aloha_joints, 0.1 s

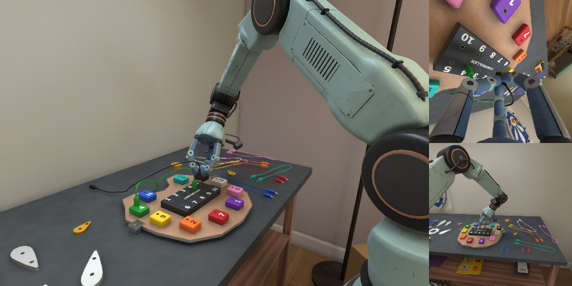R joints 32 36 87 33 79 -153, 430 -144 872, -10 60 -79, -21 77 61, 2, tips 0 -6 143, 11 3 144, -9 2 144. Torso joints 189. Base. Camera 32 391 1143, 53 -80 -27, -83 -56 3
[0.553, 0.622, 1.517, 0.579, 1.372, -2.663, 0.01, 0.000, -0.006, 0.143, 0.011, 0.003, 0.144, -0.009, 0.002, 0.144, 0.189, 0.000, 0.000, 0.000]

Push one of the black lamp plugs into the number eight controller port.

[0.553, 0.640, 1.518, 0.581, 1.358, -2.673, 0.17, 0.001, 0.010, 0.133, -0.024, -0.009, 0.115, 0.023, -0.009, 0.118, 0.189, 0.000, 0.000, 0.000]
